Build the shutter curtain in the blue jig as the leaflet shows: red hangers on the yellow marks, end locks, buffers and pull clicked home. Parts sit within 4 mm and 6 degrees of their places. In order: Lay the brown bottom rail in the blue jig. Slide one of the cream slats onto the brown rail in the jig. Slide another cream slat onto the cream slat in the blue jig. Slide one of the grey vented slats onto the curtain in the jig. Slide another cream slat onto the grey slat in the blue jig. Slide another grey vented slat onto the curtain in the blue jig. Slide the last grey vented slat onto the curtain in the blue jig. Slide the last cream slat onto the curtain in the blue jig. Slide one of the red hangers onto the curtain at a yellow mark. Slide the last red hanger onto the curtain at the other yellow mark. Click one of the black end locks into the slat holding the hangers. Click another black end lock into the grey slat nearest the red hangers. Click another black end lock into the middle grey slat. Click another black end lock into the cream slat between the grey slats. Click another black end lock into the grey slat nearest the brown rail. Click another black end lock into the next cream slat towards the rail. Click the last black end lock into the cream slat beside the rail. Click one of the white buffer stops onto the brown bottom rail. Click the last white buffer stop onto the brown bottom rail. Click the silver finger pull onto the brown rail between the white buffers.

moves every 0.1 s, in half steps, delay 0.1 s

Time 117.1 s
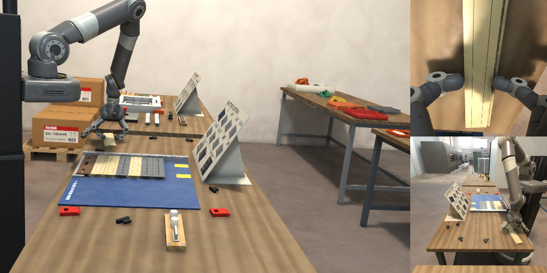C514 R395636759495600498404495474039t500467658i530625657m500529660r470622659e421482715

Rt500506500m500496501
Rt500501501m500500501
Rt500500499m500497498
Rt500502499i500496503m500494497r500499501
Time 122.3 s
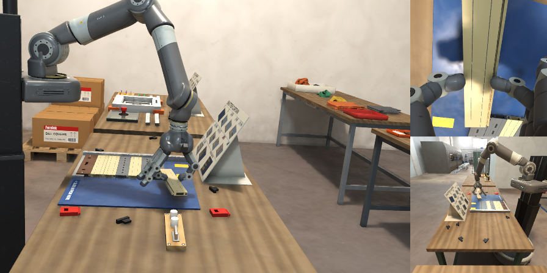C514 R483626598496600498403495477036t500468658i530602674m500527660r470605672e444484653

R500534502498510498500
R498526514
R498512514
R498504508
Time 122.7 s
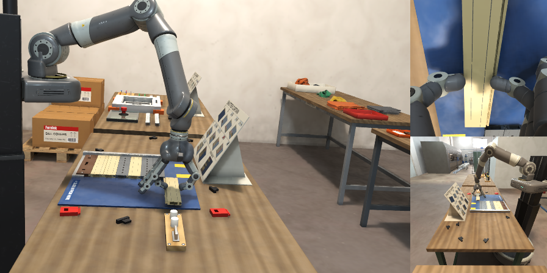C514 R483633598496600498401496489036t500468658i530602674m500527660r470605672e446490652

R500500504500500500500
R500500502
R500500500
R498500502
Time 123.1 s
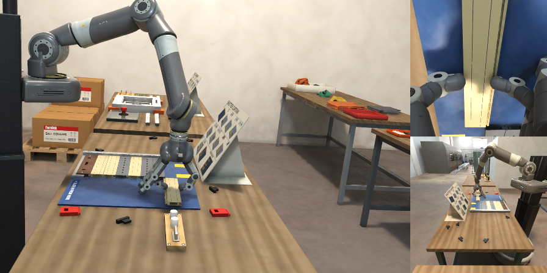C514 R483634599496600497401496489036t500468658i530602674m500527660r470605672e446490653

R498502510500500498500
R498504516
R496502518
R498500516
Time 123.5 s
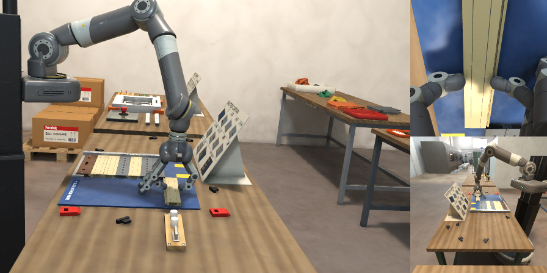C514 R482634601497600497401497489036t500468658i530602674m500527660r470605672e446490654

R498498516
R498498512
hold
R500500502502500500500
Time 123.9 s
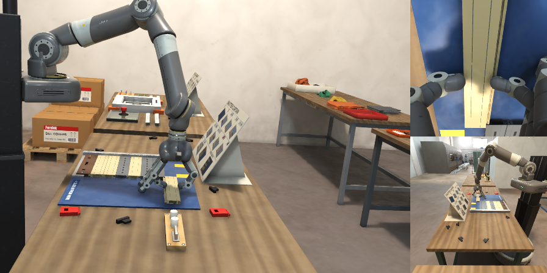C514 R482634604497600497401497489036t500468658i530602674m500527660r470605672e446489656

R500500500
hold
Rt500502500i500504498m500497499r500502499
Rt500499500i500501500m500499500r500501500
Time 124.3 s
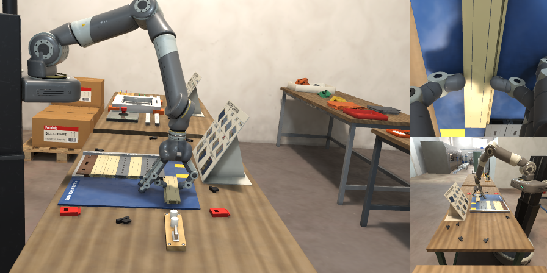C514 R482634604497600498401497489036t500468658i530602674m500527660r470605672e446489655

Rt500498500m500502500
Rt500497500m500503500
R500500500t500494501i500505497m500508501r500504497
Rt500493504i500508495m500509505r500508494
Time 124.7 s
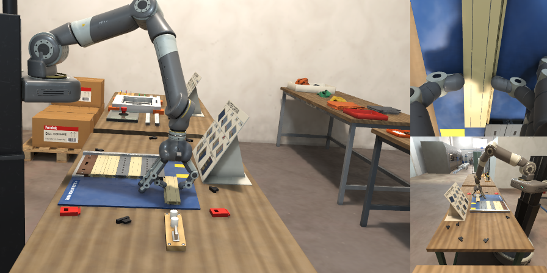C514 R482634604497600498401497489040t500466658i530602674m500529660r470605672e446489655

Ri500515490r500515489
Rt500497503i500510493r500513490
R500492496i500513490r500510493
R500480490502500500500r500507494
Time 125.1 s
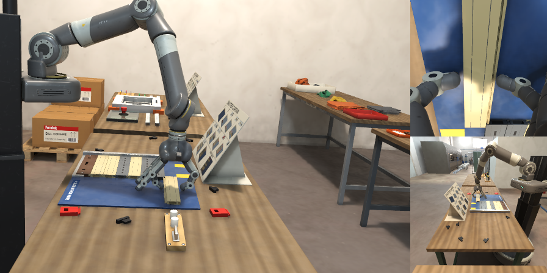C514 R482634604497600498401497489054t500460662i530614666m500537665r470616664e446489655

R504478478504494500500i500509493r500507494
R508488460502484498500
R515498436500472498500i500503497
R521500412502462498500
